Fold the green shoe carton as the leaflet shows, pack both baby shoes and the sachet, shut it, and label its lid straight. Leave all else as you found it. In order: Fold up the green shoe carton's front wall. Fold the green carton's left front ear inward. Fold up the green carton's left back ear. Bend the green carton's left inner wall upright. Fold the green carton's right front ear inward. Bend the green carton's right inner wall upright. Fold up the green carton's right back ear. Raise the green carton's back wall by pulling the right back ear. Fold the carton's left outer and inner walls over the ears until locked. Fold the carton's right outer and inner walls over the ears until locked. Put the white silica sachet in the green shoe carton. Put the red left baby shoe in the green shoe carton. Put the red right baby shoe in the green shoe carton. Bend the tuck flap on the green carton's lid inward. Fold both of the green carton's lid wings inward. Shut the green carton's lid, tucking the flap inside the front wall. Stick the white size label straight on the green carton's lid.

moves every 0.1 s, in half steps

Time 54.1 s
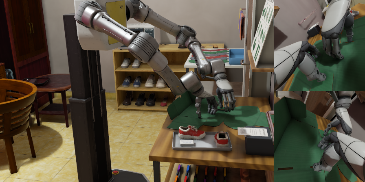C518 R584669663502600500581499558063t512512634i525591635m506591636r489592631e509568602 L610666671503599487480513597070t511493634i525406636m506406635r489406631e574585777

L498514493
L500476500t501496500
L500436503
L507406513496500499500
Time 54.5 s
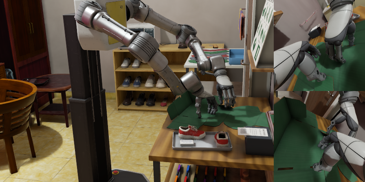C518 R584669663502600500581499558063t512511634i525591635m506591636r489592631e509568602 L610658671503599487480513597067t512490634i525406636m506407635r489406631e575583778

Rm500508501 L512408527496504499500
L524436553494512501500t500501500
L537468578494520501500t500502500
L541492596494522501500
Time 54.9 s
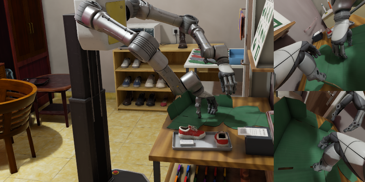C518 R584669663501600500581499558063t512512634i525591635m506591635r489592631e509568602 L615646684503598483490518598068t512491634i525406636m506406635r489406631e580569789

L534498601494522501500
Rt500499501 L516502602494522501500
Rm500507502 L499504601496524502500
L492508603498524503500
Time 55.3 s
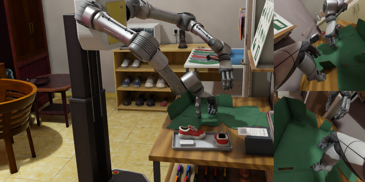C518 R584669663501600500581499558063t512512634i525591635m506591635r489592631e509568602 L617647705500598479506521598068t512491634i525406636m506407635r489406631e577566803

L490510602499522502500e472514557
Rt500498500 L487512602500522503500e473508553
L487512600500522503500e475506547
L487528590500520503500e475518534
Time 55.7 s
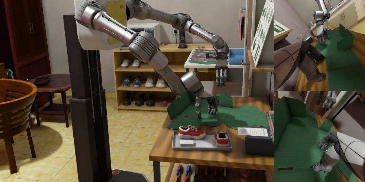C518 R584669663501600500581499558063t512511634i525591635m506591635r489592631e509568602 L615649724496598478519522596068t512491634i525406636m506406635r489406631e571568815

L490548577499518502500e479528517
L492574545e487544490
L496588515502504501500
Ri500499501 L498566499
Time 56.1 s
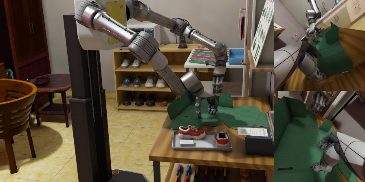C518 R584670663501600500581499558063t512511634i525591635m506591635r489592631e509568602 L613662735494597478526523594068t512491634i525406636m506407635r489406631e568576815

Rt500499501
hold
L498500499
hold
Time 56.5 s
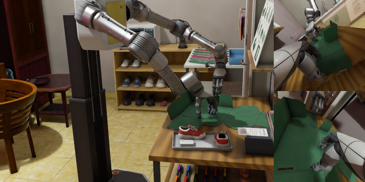C518 R584669663501600500581499558063t512511634i525591636m506591635r489592631e509568602 L613665735494597479527522594068t512491634i525406636m506406635r489406631e567578814

L498512496
L496520492500502500500
L492518484
Ri500500499m501507502 L489506478500502500500
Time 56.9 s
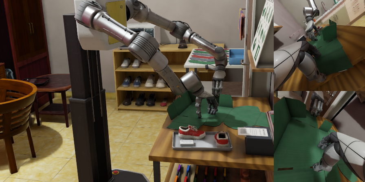C518 R584669663501600500581499558063t512511634i525591636m506591635r489592631e509568602 L612668733494597479527522594072t511494633i525406636m506407635r489406631e567580812

L489500478500502500500
L489498481500504500500
L492496484t501492501
L494494488t502489501
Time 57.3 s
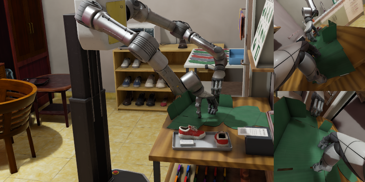C518 R584669663502600500581499558063t512511634i525591635m507590635r489592631e509568602 L611668731494598479529521593074t511497634i525406636m506406635r489406631e568580811

Rt500501500i500500501m501508502 L496494492t502489501
L498488493t502489500
L496476492t502488500
Rm500508502 L494462488t502487500e508476509
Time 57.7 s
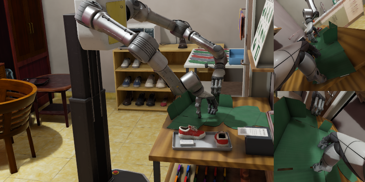C518 R584669663502600500581498558064t512511634i525591636m507591635r489592631e508569602 L610664730494598479529521593074t511497634i525406636m506407635r489406631e568579813

L492458481499502502500t502486500e508476506
L489458476499504502500t503484500e509480502
L484464469497506500500t503483500e508482499
L481468467497506500500t503482500
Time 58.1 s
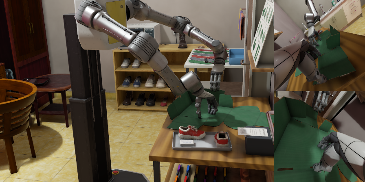C518 R584669663502600500581498558064t512511634i525591636m507591635r489592631e508569602 L608656727494598480532521592075t511498633i525406636m506406635r489406631e569573814

L478472460499506502500t503481500
Rt500501501i500500499 L479482463498506503500t503479500
L498494493491502505500t504478500
Rt500501501 L523512536482494506500t504477499
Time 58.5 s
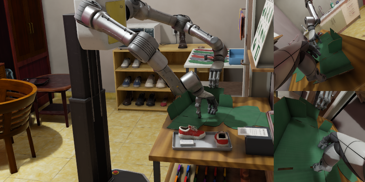C518 R584669663502600500581499558063t512512634i525590635m507591635r489592631e509568602 L607652726493597479533523592069t512492634i525406636m506406635r489406631e571570814

Rt500501501 L538528561478490508500t504479499
Ri500500501 L539538564475490508500
L526554544475494508500t499505501e482560478
L514570521478496508500t498514501e489564453
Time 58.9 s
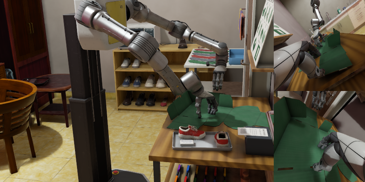C518 R584669663501600500581499558063t512512634i525591636m507591635r489592631e509568602 L613659736489593464527538589054t514477633i525406636m506406635r489406631e565580815

Rm500507501 L505554504486498504500t498515501
hold
hold
hold
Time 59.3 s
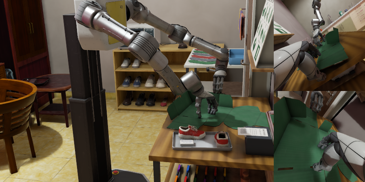C518 R584669663501600500581499558063t512512634i525591636m507591635r489592631e509568602 L614666736488590458525544586068t512491634i525406636m506406635r489406631e564586810

L488500483t500501500
Rt500499500 L479498468
Ri500500499m500506501 L476478463504502498500
L477458458508506499500
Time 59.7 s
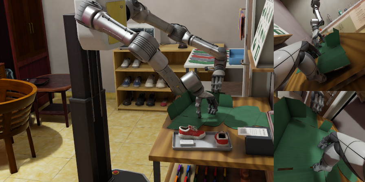C518 R584670663501600500581499558064t512511634i525591635m506591635r489592631e509568602 L610663731489591460527541587072t511495634i525406636m506406635r489406631e564585813

L475452454512508497500t501495500e521456509
Rt500501500m500506502 L473460448517508495500
L469470442521510493500t501496500
Rt500501501i501500501 L465480439522512492500t501496500
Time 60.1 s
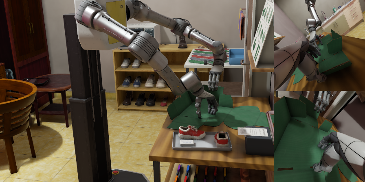C518 R584670663502600500581499558064t512511633i525591635m506591635r489592631e509568602 L604655721490596473534528590071t511494634i525406636m506406635r489406631e569576813

L466494437523508490500t501495500
L466506437522506492500e529476457
Rt500501501 L467520438515504494500t501494501e523490452
Rt500501501 L471530444508502496500
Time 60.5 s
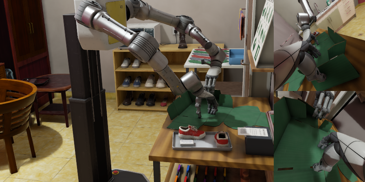C518 R584669663501600500581499558064t512511634i525591635m507591635r489592631e509568602 L598657709494599487539514591070t511493634i525406636m506406635r489406631e574571805

Rm500505502 L475540452
L478544460t501494500
L487534474
L499514494
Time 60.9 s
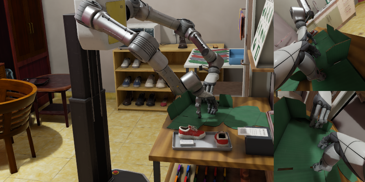C518 R584669663501600500581499558063t512511634i525591636m507591635r489592631e509568602 L594664703495599488539513591067t512489634i525406636m506406635r489406631e575576798

L518496529497498500500
L534490560496498502500
Ri500499500 L544496579491496505500t500501500e482506545
Ri499499500 L544502576485496506500t500502500e479512539
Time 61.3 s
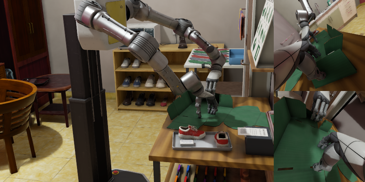C518 R584669663501600500581499558063t512511634i525591636m507591635r489592631e509568602 L601663715493598483537519591065t512487634i525406636m506406635r489406631e572576805

Rt500501500m500504502 L528504548489496504500t499503500
L510502516t499503500
Lt500503500
hold
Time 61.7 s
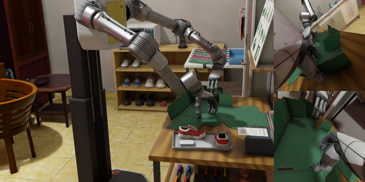C518 R584669663502600500581498558063t512511634i525590636m506591635r489592631e508569602 L603663719492597479535522591068t512491634i525406636m506406635r489406631e570577809

hold
hold
Ri500501500
Rt500502501i500501500 L500508497
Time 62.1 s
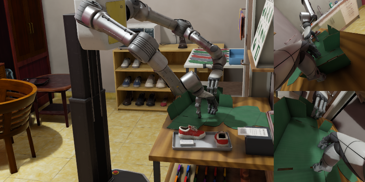C518 R584669663502600500581498558063t512511634i525590636m506591635r489592631e508569602 L603663719492598479535522591069t512491634i525406636m506406635r489406631e570577809

L495526491503502500500
L492534484506504499500
Rt500502501 L489524478
L491504480504502498500
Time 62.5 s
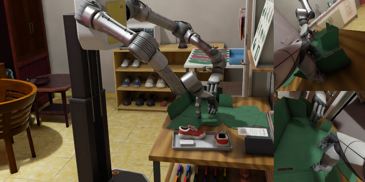C518 R584669663502600500581499558064t512511634i525591636m506591635r489592631e509568602 L602668717492598482537520591070t511493634i525406636m506406635r489406631e570580805

Rm500505501 L491492485504502498500
L493480487504502498500
Rt500503500 L492464484t501494500
L489454478t501493501
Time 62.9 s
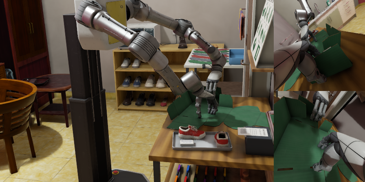C518 R584669663501600500581499558064t512511634i525591635m506591635r489592631e509568602 L601664715494599484538517591074t511497633i525406636m506406635r489406631e572577805

L486450473t501491501e513470503
L485452468t502490501e515468497
L483460466t502488500
L484470469t502487500
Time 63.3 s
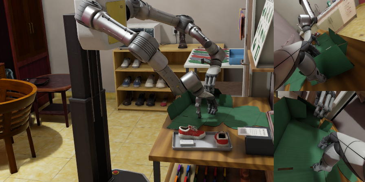C518 R584669663501600500581499558064t512511634i525591635m506591635r489592631e509568602 L598654709494599485538516591074t511497634i525406636m506406635r489406631e575570806

Rm500504502 L489484478t502487500
L496488492t502487500
Ri500499500 L503472502502500501500t502487500
L505450509
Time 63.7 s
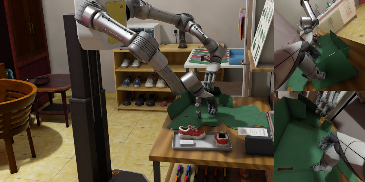C518 R584669663502600500581499558064t512511634i525591635m506591635r489592631e509568602 L598649709494599486538516591062t513485634i525406636m506406635r489406631e575567806

Rm501504502 L509438515503500500500t501496500
L507446513t499505500
Ri501499500 L505472507t499508500
L503492500
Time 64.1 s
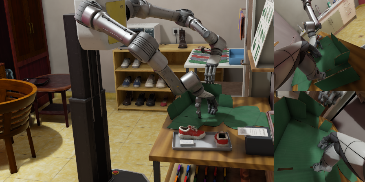C518 R584669663502600500581499558064t512511634i525591635m507591635r489592631e508568602 L599640711494599486538515591065t512488634i525406636m506406635r489406631e576561810

Lt499504500
Ri500499500m500503502
hold
R492530497i499500500m500504502r500501500 L498502496501500498500t500498500i500501500m500501500r500501500
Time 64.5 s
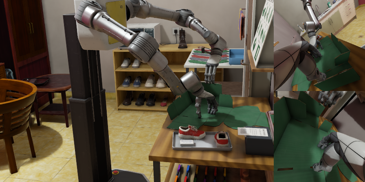C518 R584669663502600500581499558064t512511634i525590635m507591635r489592631e508569602 L599640711494599487538515591068t512491634i525406636m506407635r489406631e576561810

R491498495505506494500t500500501i499503500m500507501r500503500 L488504467500502487500t501494500i500504500m500505500r500505500e508490486
R489454491510516487500i499504500 L474504430497502475500i500507500
R490408490512520482500t500497501i500503500e433510446 L461510410495504468500t501495500i500505500m500505500r500505500
R486386492512522479500t500497500m500498499e436496449 L456518411495504468500t501496500i500505500m500505500r500505500
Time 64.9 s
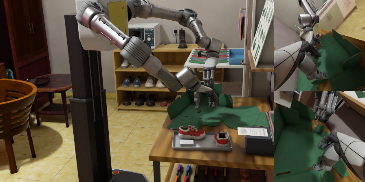C518 R583658661511599505587488549069t512510635i525594635m507598636r489594631e499571594 L595642697511598485542509590056t513485634i525413636m506412635r489412631e578560805

R461402504512522479500m500496499 L463546434494502475500t500499500i500501500m500501500r500505500
R433426513512522479500 L476576463495502483500t501487499i500508499m500504499
R411458519508520481500t500499499 L490598487t500499500i500502500m500502500
R397484523507518482500e392574491 L497602498t500493500i500505500m500503500
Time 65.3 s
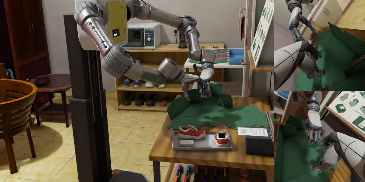C518 R569644664526596509590473534069t512508634i525594635m507594635r489594631e480578586 L592658690520597483544507589046t514479634i525418635m506416635r489416631e577571797

R390500525507516482500e389576501 L497588500t499504500i500498500m500501500
R386502527507514482500e387572510 L497564500t499503500
R385502526505514484500e387568517 L497548500
R388502525504514485500e387560523 L498544503
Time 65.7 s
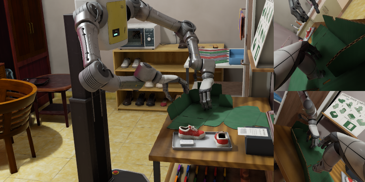C518 R550644668537593509589462524070t512508634i525594635m507594635r489594631e457593587 L592669689520596483544507589048t513481633i525417635m506417635r489416631e575578793

R423504520503510490500e423540520 L495540506t500501501
R471504510
hold
R508502499502500501500 Lt500501502
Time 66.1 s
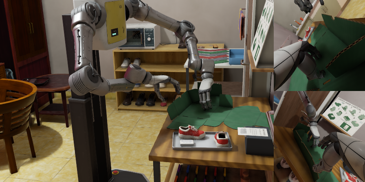C518 R540644670542590509588457519070t512508634i525594635m507594635r489594631e447598590 L592669689522596484544505590048t513482633i524417635m506417635r489416631e575579792

Li501499501
R502502501
R508528496
R515562491
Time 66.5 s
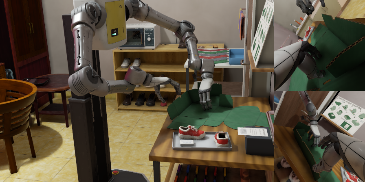C518 R540648670542590509588457519070t512508634i525594635m507594635r489594631e446599591 L592669689522596484544505590048t513481634i525417635m506417635r489416631e575579792

R520580488e491528521 Lt499502502
R521582486e495528522 Lt499503502
R530556472
R541522456 Lt499504501
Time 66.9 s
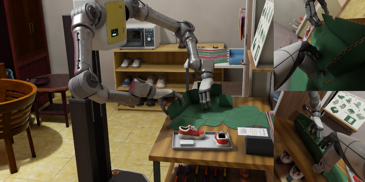C518 R545662665542590509588457519070t512508634i525594635m507594635r489594631e445604595 L592669689523596485543504590047t513480635i525416635m506417635r489416631e575579792

R556496452499508502500
R571484459499516504500e553484491
R583486479499520514500e588482499 Lt499504500
R590494500497522523500e612482510
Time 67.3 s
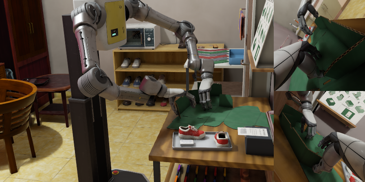C518 R557660658538592505592461511071t511507634i525594635m507594635r489594631e455601593 L592669689523596485543504590048t513481634i525417635m506417635r489416631e575579792

R585504522498522529500e624488527 Lt499504500
R576510540498522532500t500503501e622494543 L498540509
R556518555498522532500e608504558 Li501498501
R536522564499522530500t501504501e590512567 Lt499504501
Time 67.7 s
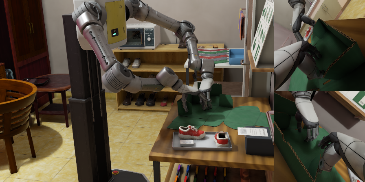C518 R572663667515599500599485494070t511507634i525594635m507594635r489594631e479600602 L592669689522596484544505590048t513482633i525417635m506417635r489416631e575579792

R509526569500524526500t501504500e560524569 Li501498501
R485528570502524520500e533536567
R480522551501516511500i501500500
R493510522i502501500 Lt499506502m500496501
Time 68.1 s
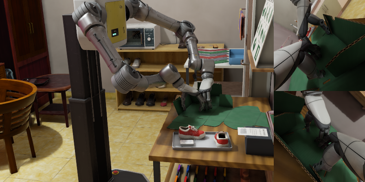C518 R570667678504600499598496480066t512511634i524594635m507594635r489594631e488606614 L592669689522596483544506590047t514481633i525416636m506418635r489416631e575579792

R516506474498492499500t500498500 Lt499506502m500497501
R534506438499480494500
R525502415500474487500t500497500i501502500 Lt499507502m502498500
R495496414499470482500i501504500e441466423 Lt499508502m502497500
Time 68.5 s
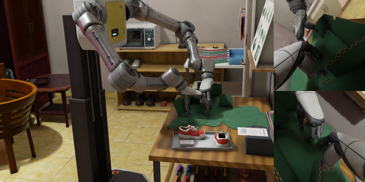C518 R574667666510599499599490494068t512509634i525593636m507594635r489594631e485602607 L592669689522596484543505590048t513481634i525417636m507415636r489416631e575579792

R468490421499468482500i500501500e428464420 Lt499508501i500499500m501500500
R464480430502468484500e429458425 Lm500501500
R470478438503466487500e440452434
R478478441502464491500e455444441 Lt499508501i501497500
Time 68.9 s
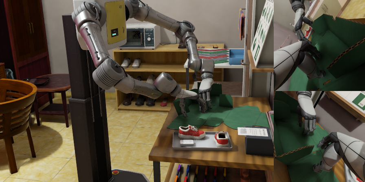C518 R567663652521598503596478517069t512508634i525594636m507594635r489594631e472593592 L592669689522596484544505590049t513482634i525418636m507416636r489416631e575579792

R482484445502464497500
R481492449503464500500
R482496452502462501500
R482496452500462500500 Li501497500
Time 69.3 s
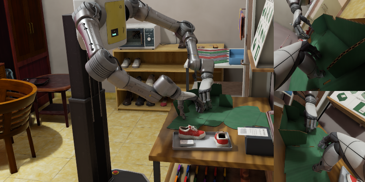C518 R563661643521597509589477539069t512508634i525594636m507594635r489594631e467581583 L592669689523596485543504590049t513482634i525417635m507416636r489416631e575579792

R479498453500464500500 Lt499508500
R479500453500464503500 Li501496500
R482498452500464503500
R482498452500464503500
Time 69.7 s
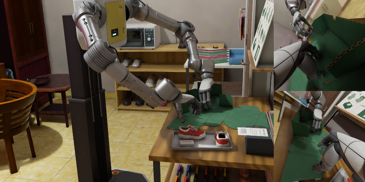C518 R558660632518597514574477564069t512508634i525594636m507594635r489594631e467571578 L592669689522596484543505590049t513482633i525417635m507416636r489416631e575579792

R484516462502468501500 Li500496501
R488538470502472501500 Lt500498501i500500501m500502500
R494538485499482502500 Lt500493500i500503500m499503499
R501518493499494502500 Lt500490499i500505500m499503499
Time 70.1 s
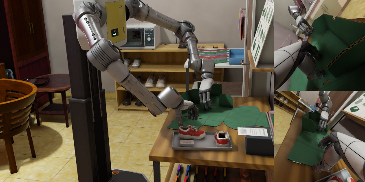C518 R555665627515597517562477575069t512508634i525594636m507594635r489594631e470570578 L592669689522596484544505590048t513481633i525417635m506418635r489416631e575579792

Lt500491500
Lt500493500i500505500
Lt500495500i500504500m500499500
Lt500496500
R504502501 Lt500497501i500503500
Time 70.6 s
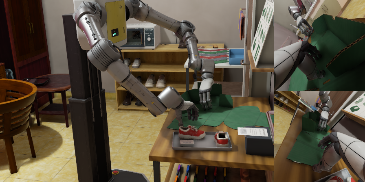C518 R556665626515597517562477575069t512508634i525594636m507594635r489594631e470570578 L592669689522596483544505590048t513481633i525416635m506418635r489416631e575579792

R506504499 Lt500497501
hold
Lt500496501
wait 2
R506512505
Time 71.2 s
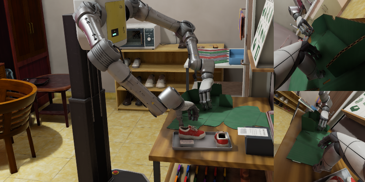C518 R556666626515597517563477575069t512508634i525594636m507594635r489594631e470570579 L592669689522596484544505590048t513481633i525416635m506418635r489416631e575579792

R510522510500498500500
R512518517
R512508520499498502500
R514506521500498500500
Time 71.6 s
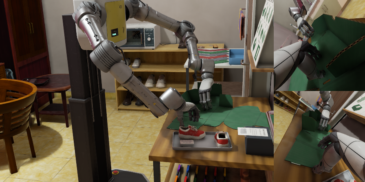C518 R557668629514598517562478575074t511504634i525594636m507594635r489594631e473571580 L592669689522596484544505590048t513481633i525416635m506418635r489416631e575579792

R512504517t501506500
R507502513503498500500t501509501
R505500509t501509501
R505496507t502511501
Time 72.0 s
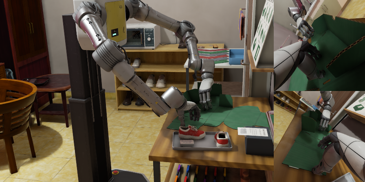C518 R558667630513598516561479576076t511502634i525594636m507594635r489594631e475571581 L592669689522596484544505590048t513481633i525416635m506418635r489416631e575579792

R505490507t502513501
R505476509501498498500t502514500
R507462513t502515500
R512458520503496500500t503516500
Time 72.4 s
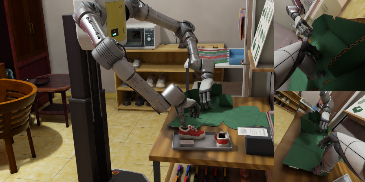C518 R558664631514598516561479577076t511501634i525594636m507594635r489594631e475568579 L592669689522596484544505590048t513482633i525417635m506418635r489416631e575579792

R514458527503496500500t503518500
R518464532503494500500t503519500
R520468539503494500500t503521500
R522476543503492500500t504523499
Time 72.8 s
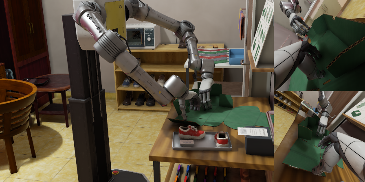C518 R560656634513598517559479578077t510500633i525594636m507594635r489594631e478561579 L592669689522596484544505590048t513482633i525417635m506418635r489416631e575579792

R520484539504492498500t504525499
R502498501509500495500t504527499
R483514461516506490500t505527498
R470532435521510486500t504524498
